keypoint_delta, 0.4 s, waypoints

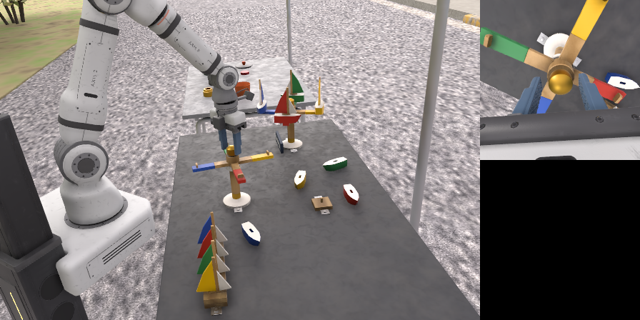R -74 543 1143, 1 100 0, 69 0 -73, 50. Base. Camera 737, -4 46 89, 100 9 0

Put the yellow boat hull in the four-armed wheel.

R500488500498499504504499497 B500500500
